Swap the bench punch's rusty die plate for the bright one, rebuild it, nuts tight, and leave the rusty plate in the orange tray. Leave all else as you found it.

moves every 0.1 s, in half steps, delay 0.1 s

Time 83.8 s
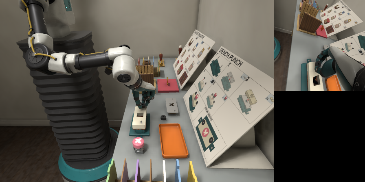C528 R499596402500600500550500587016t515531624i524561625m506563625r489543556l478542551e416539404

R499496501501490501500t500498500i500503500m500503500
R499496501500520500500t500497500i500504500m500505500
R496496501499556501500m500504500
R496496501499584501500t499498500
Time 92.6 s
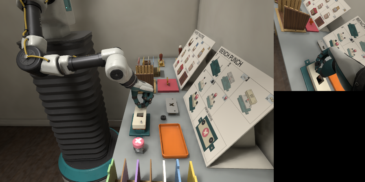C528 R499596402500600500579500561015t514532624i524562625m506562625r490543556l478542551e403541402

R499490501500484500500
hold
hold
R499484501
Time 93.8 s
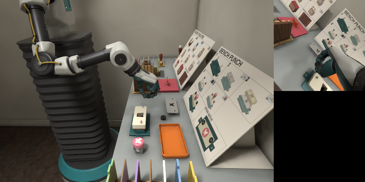C528 R507590412500600501599500514015t514532624i524562625m506562625r490543556l478542551e404550415

R519570529497534500500
R511582514497514500500
R503572506
R499550501
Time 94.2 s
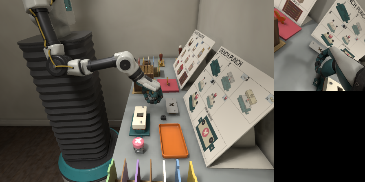C528 R510605417500600501600500491015t514532624i524562625m506562625r490543556l478542551e408557434

R497530503t501510497i499495498m500495498
R498514504t500503499i500498499m500498499
R500506503t500499500i500501500m500501500
Rt500497500i500503500m500503500
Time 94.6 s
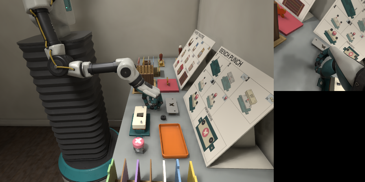C528 R510610417500600500600500491017t514531624i524563625m506563625r490543556l478542551e408557435

Rt500495500i500505500m500505500
Rt500493500i499507500m500508500r500498504l501498503
Rt501495500m500506500r500499503l500499503
Ri500503500m500503500r500498507l500499504
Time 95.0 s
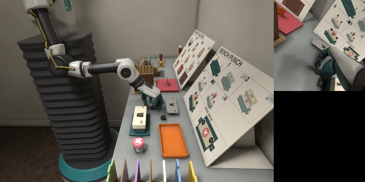C528 R510610417500600500600500491031t514524624i524570625m506570625r490542559l478541553e408557435

R499486501r500500504l500499502
R499466501r500500504l501497504
R499438501r500500502l501498503
R499416501r500500502l501499503
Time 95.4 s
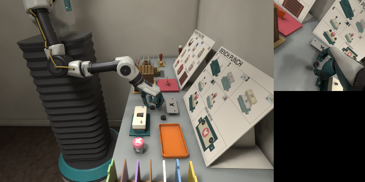C528 R510604417500600500600500491032t515524624i524570625m506570625r490541563l479538557e408557434

R490412484t500487500i500513500m500513500r500500502
R477428456t500485500i500515500m500515500r500500502
R461452430r500499501l500500501
R454476414t500494500r500499501
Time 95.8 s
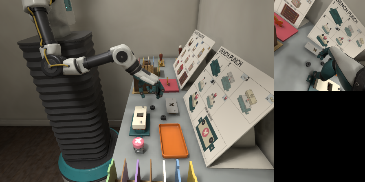C528 R506590410500600500600500491059t515511624i524584625m507584625r490541566l479539559e404553422

R450492410
R454498414
R462502431
R473508451
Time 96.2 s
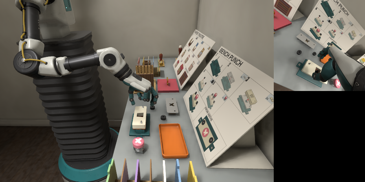C528 R497590392500600500600500491062t515509624i524585625m507585625r490540566l479538559e393542402

R485510476
R493504490
hold
R501496501
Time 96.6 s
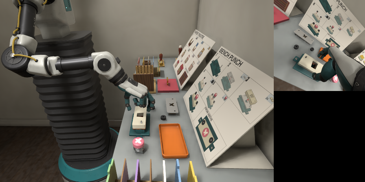C528 R495592389500600500600500491062t515509624i524585625m507585625r490540566l479538559e391539399

hold
R501500501
R501512501
R503524503500502500500
R501532504
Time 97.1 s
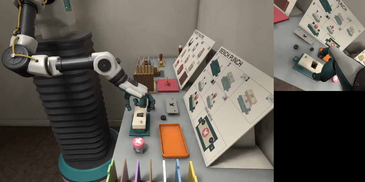C528 R495593389500600500600500491062t515509624i524585625m507585625r490540566l479538559e392541401

R501530504
R500526503
R501520501
R499512501
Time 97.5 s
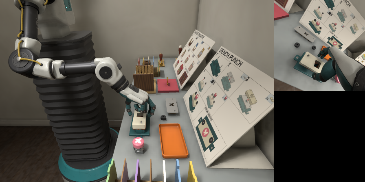C528 R496599389500600500600500490062t515509624i524585625m507585625r490540566l479538559e393543404

hold
hold
Rt500508500i500493500m500494500
Rt500514500i500487500m500488500
